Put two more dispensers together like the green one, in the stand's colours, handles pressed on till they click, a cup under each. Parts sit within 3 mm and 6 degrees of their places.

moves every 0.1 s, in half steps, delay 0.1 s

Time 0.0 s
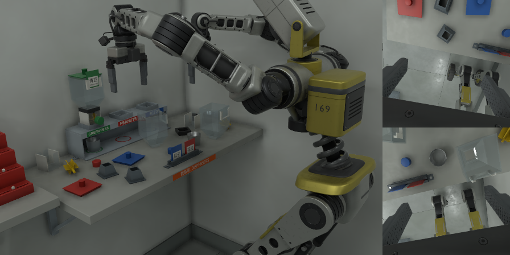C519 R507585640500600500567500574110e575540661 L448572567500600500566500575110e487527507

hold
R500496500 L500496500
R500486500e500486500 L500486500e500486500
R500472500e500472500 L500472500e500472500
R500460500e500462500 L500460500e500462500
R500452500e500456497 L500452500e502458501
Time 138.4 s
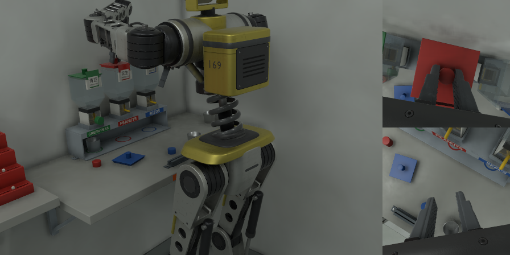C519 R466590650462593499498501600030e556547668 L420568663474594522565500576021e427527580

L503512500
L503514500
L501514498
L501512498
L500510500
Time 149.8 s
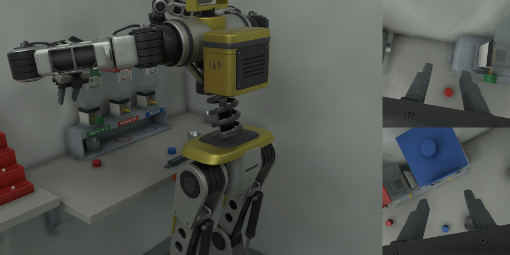C519 R463569672483596524586502551079e541534669 L387590601465587533569500572042e394541512

R570568425502548501500
R562584434501544498500
R554596444501538498500
R548600449501532498500
R545602452501530498500
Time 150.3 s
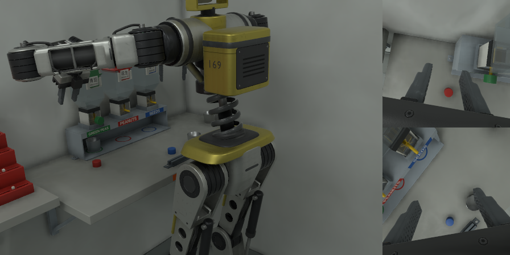C519 R480592654494595530599502515078e548545669 L387590601465588533569500572042e394541512

R545604452503530500500e502548491
R545604452503530500500
R544600453501530498500
R538594457501528498500
R533582463501522498500
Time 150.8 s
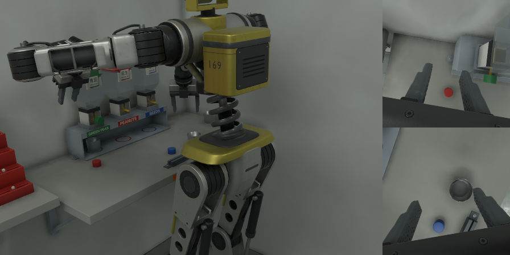C519 R492620642504594533599501486078e548561665 L387590601465587533569500572042e394541512

R525562479501514498500
R512542495501508498500e501516493
R504522501e498502499
hold
hold
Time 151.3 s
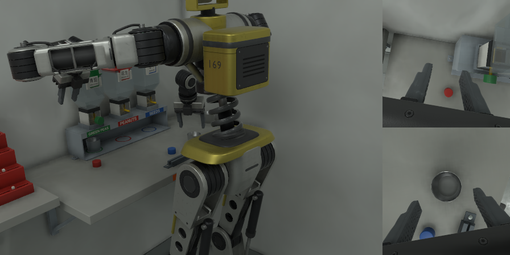C519 R495630639507594533598500479078e548565663 L387590601465587533569500572042e394541512

hold
hold
R502516507
R503534513
R505550519
R506558521
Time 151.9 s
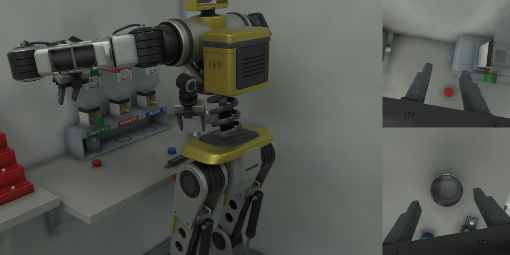C519 R496637642507594533598500479078e550567662 L387590601465587533569500572042e394541512

R506550518
R503534513
R501516506
hold
hold
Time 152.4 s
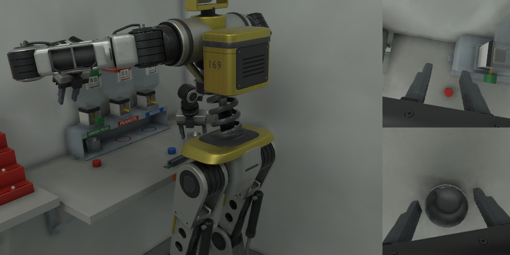C519 R496645645507594533598500479078e551570661 L387590601465587533569500572042e394541512

R500500500500500500471
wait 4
R500500500500500500495
hold
hold
R498482499
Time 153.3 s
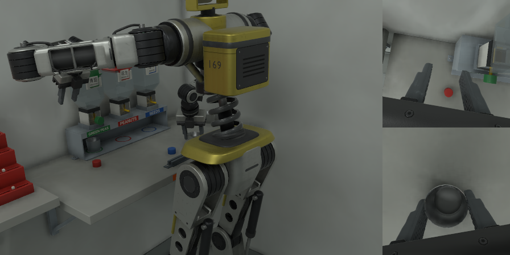C519 R496645645507594533598500479054e551570661 L387590601465587533569500572042e394541512

R493464499500496500500e497480510
R464456499500478500500
R429458498500458500500
R397472496500438500500
R379488493500426500500
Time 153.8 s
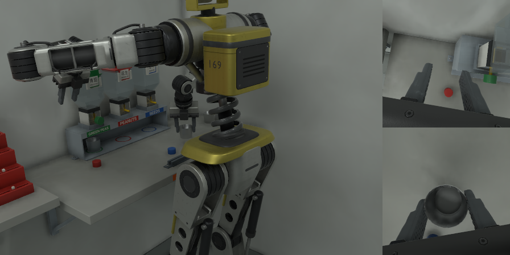C519 R482636644497594534600500509054e542565663 L387590601465587533569500572042e394541512

R370496491500422500500e421482495
R370498491499422502500e424478492
R378504490499426502500e433486487
R395512492500436500500e442492483
R437530495502460501500e462504484
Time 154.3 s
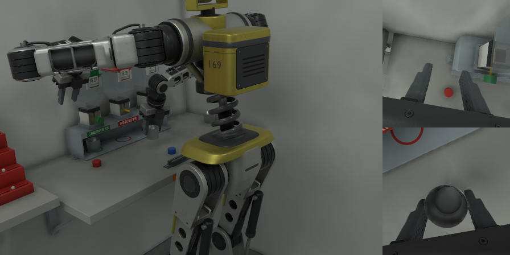C519 R449636641476594524570500571054e522561660 L387590601465588533569500572042e394541512

R477544497499484502500
R497542500499496502500
R500528500
R501512498
R503504500500500500514
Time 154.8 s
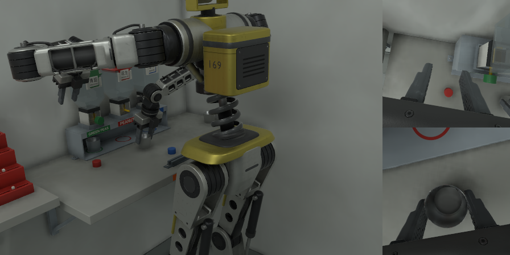C519 R445645641474594522565500576054e520565657 L387590601465587533569500572042e394541512

R502500501
hold
hold
R500500500502500501500
R500500500508500509500
R502498501516502518500
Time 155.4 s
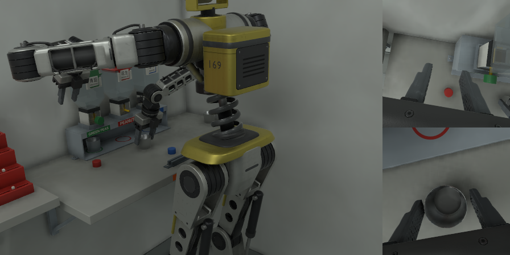C519 R445645641472593523565500576068e521566657 L387590601465587533569500572042e394541512

R500496503529500531500
R500494500540500543500
R500492500543500551500e527546483
R500488497542500550500e521546478
R500488497533500538500e512538479
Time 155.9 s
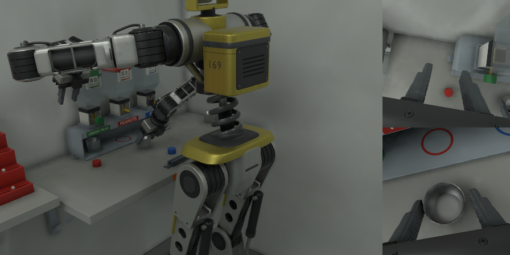C519 R446643641443566549565500576068e528576654 L387590601465587533569500572042e394541512

R500490497522500526500e506526484
hold
R500500500503498503482
R499500502502500501500
hold
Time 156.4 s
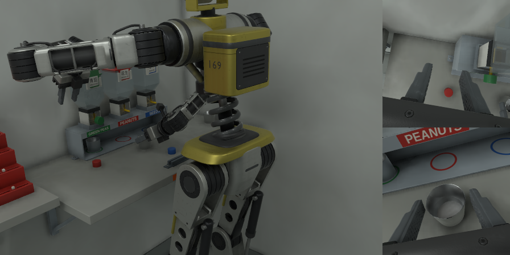C519 R446642641434549557565500576054e528579652 L387590601465587533569500572042e394541512

hold
R500498500
R500488500500500500495
R497474503
R492458506
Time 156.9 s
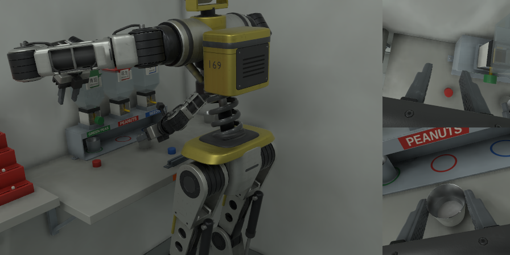C519 R446639641434549557565500576054e529578653 L387590601465587533569500572042e394541512

R485452511
R472470524e488476511
R462492533e481482505
R467504530
R478506521
